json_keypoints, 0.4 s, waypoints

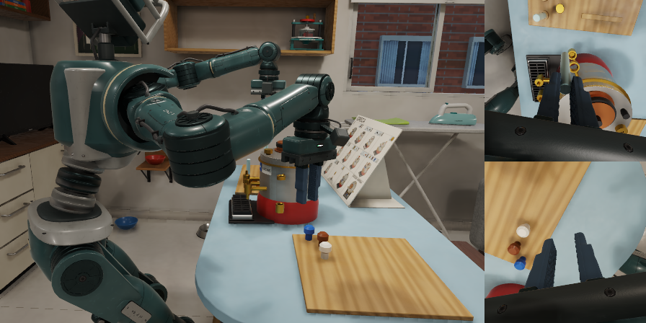R 279 -464 191, -1 -1 -100, -100 -6 1, 24. L 541 -8 288, -1 0 -100, 68 -73 0, 13. Base. Camera -229 -949 428, 56 79 -24, 82 -58 2
{"right": {"points": [279.7, -462.1, 310.8, 300.6, -462.6, 190.7, 257.0, -465.2, 191.0]}, "left": {"points": [541.9, -8.0, 408.0, 552.5, -20.3, 288.0, 530.0, 3.6, 288.0]}, "base": [0.0, 0.0, 0.000]}

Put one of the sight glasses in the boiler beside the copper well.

{"right": {"points": [279.7, -462.3, 310.7, 300.7, -462.7, 190.5, 257.0, -465.3, 190.9]}, "left": {"points": [536.9, -46.0, 401.5, 548.4, -56.5, 281.6, 525.7, -36.3, 281.5]}, "base": [0.1, 0.1, 0.000]}
